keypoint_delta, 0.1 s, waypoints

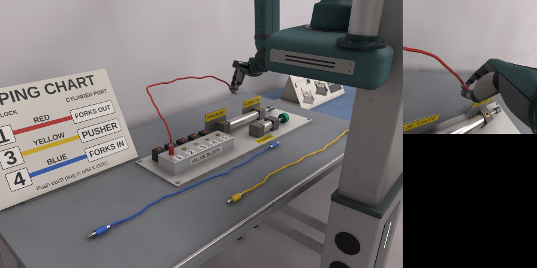R 124 407 1352, -36 90 24, -3 -27 96, 3, tips 16 34 124, 17 59 126, 7 45 63. Base. Camera 1403, 0 41 91, 100 -1 0

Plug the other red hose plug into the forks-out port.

R513502464459480504465485495t502515495i502484494m500500500 B500500500
